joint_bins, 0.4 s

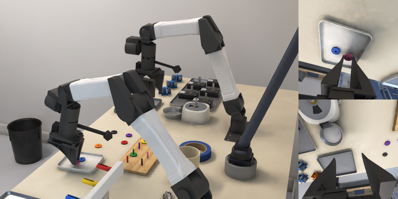R joints 0 22 77 78 89 1, 398 -296 122, 4 2 -100, 2 100 2, 75. L joints 17 46 61 61 95 27, 514 160 27, 23 3 -97, -18 98 -1, 24. Camera -148 1164 712, 34 -86 -37, -93 -37 -1

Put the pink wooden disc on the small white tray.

128 128 128 128 128 128 255 128 128 136 119 128 128 132
